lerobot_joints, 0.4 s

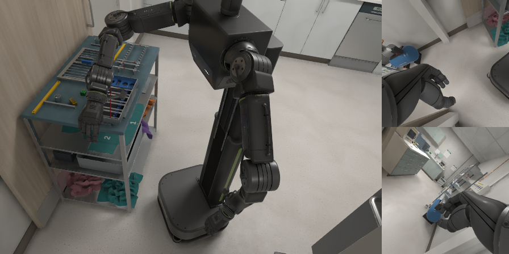R joints 74 19 -91 90 57 -28 17, 538 122 1127, 19 29 -94, 40 85 35, 10, tips 13 29 104, 20 52 105, 5 51 105, -8 34 55, -18 33 50. L joints 21 56 -119 76 -48 -35 150, 141 381 715, -26 0 -97, -97 0 26, 30, tips 13 -18 105, 18 -61 105, 3 -60 105, -10 -61 102, -23 -62 92. Torso joints 923. Base. Camera 534 745 1807, -34 -61 -72, -92 37 11
{"right_j1.pos": 73.8, "right_j2.pos": 19.4, "right_j3.pos": -91.0, "right_j4.pos": 90.1, "right_j5.pos": 57.2, "right_j6.pos": -27.6, "right_j7.pos": 17.3, "right_grip.pos": 13, "right_thumb_x.pos": 12.8, "right_thumb_y.pos": 28.9, "right_thumb_z.pos": 104.0, "right_index_x.pos": 20.0, "right_index_y.pos": 52.4, "right_index_z.pos": 105.1, "right_middle_x.pos": 5.2, "right_middle_y.pos": 51.3, "right_middle_z.pos": 104.8, "right_ring_x.pos": -8.2, "right_ring_y.pos": 34.2, "right_ring_z.pos": 55.2, "right_little_x.pos": -17.6, "right_little_y.pos": 32.7, "right_little_z.pos": 49.9, "left_j1.pos": 20.5, "left_j2.pos": 55.7, "left_j3.pos": -118.7, "left_j4.pos": 76.5, "left_j5.pos": -47.8, "left_j6.pos": -34.8, "left_j7.pos": 149.6, "left_grip.pos": 37, "left_thumb_x.pos": 12.6, "left_thumb_y.pos": -17.9, "left_thumb_z.pos": 104.6, "left_index_x.pos": 17.7, "left_index_y.pos": -60.8, "left_index_z.pos": 105.1, "left_middle_x.pos": 3.4, "left_middle_y.pos": -60.3, "left_middle_z.pos": 105.3, "left_ring_x.pos": -10.4, "left_ring_y.pos": -61.3, "left_ring_z.pos": 102.3, "left_little_x.pos": -23.2, "left_little_y.pos": -62.4, "left_little_z.pos": 91.9, "t1.pos": 923.2, "forward.pos": 0.0, "left.pos": 0.0, "turn_left.pos": 0.0}

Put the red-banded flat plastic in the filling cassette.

{"right_j1.pos": 58.4, "right_j2.pos": 39.3, "right_j3.pos": -80.4, "right_j4.pos": 111.9, "right_j5.pos": 27.3, "right_j6.pos": -44.4, "right_j7.pos": 43.7, "right_grip.pos": 15, "right_thumb_x.pos": 12.8, "right_thumb_y.pos": 27.0, "right_thumb_z.pos": 104.2, "right_index_x.pos": 20.1, "right_index_y.pos": 51.5, "right_index_z.pos": 105.3, "right_middle_x.pos": 5.2, "right_middle_y.pos": 51.3, "right_middle_z.pos": 105.8, "right_ring_x.pos": -8.2, "right_ring_y.pos": 33.2, "right_ring_z.pos": 55.2, "right_little_x.pos": -17.6, "right_little_y.pos": 32.7, "right_little_z.pos": 50.9, "left_j1.pos": 20.5, "left_j2.pos": 55.7, "left_j3.pos": -118.6, "left_j4.pos": 76.4, "left_j5.pos": -48.0, "left_j6.pos": -34.7, "left_j7.pos": 149.8, "left_grip.pos": 37, "left_thumb_x.pos": 12.6, "left_thumb_y.pos": -17.6, "left_thumb_z.pos": 104.1, "left_index_x.pos": 17.6, "left_index_y.pos": -60.1, "left_index_z.pos": 105.2, "left_middle_x.pos": 3.4, "left_middle_y.pos": -60.2, "left_middle_z.pos": 105.3, "left_ring_x.pos": -10.4, "left_ring_y.pos": -61.2, "left_ring_z.pos": 102.3, "left_little_x.pos": -23.2, "left_little_y.pos": -62.3, "left_little_z.pos": 91.9, "t1.pos": 923.2, "forward.pos": -0.1, "left.pos": -0.2, "turn_left.pos": 0.0}
